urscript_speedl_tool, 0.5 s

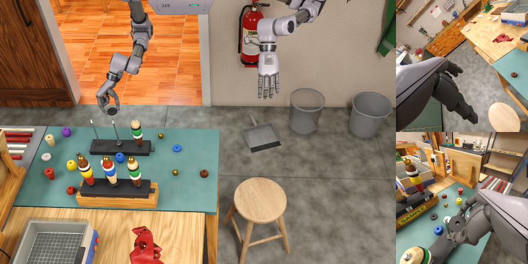R -458 1252 1309, 21 87 -45, -95 7 -31, 28, tips 15 12 124, 22 65 126, 5 44 64, -12 42 58, -28 40 52. L 205 1048 1208, 0 100 0, 6 0 100, 96, tips 15 12 123, 26 -105 124, 5 -106 125, -16 -106 122, -40 -102 103. Base. Camera 1482, -3 73 68, 100 5 0

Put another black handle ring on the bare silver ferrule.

speedl(in_tool([0.058, 0.016, 0.040, 0.00, 0.02, 0.00]), a=5) # right
rq_move(222) # right
set_thumb([0.000, 0.000, 0.000]) # right
set_index([0.000, 0.000, 0.000]) # right
set_middle([0.000, 0.000, 0.000]) # right
set_ring([0.000, 0.000, 0.000]) # right
set_little([0.000, 0.000, 0.000]) # right
speedl(in_tool([0.000, 0.000, 0.000, 0.00, 0.00, 0.00]), a=5) # left
rq_move(0) # left
set_thumb([0.000, 0.000, 0.000]) # left
set_index([0.000, 0.000, 0.000]) # left
set_middle([0.000, 0.000, 0.000]) # left
set_ring([0.000, 0.000, 0.000]) # left
set_little([0.000, 0.000, 0.000]) # left
set_base([0.000, 0.000, 0.000])
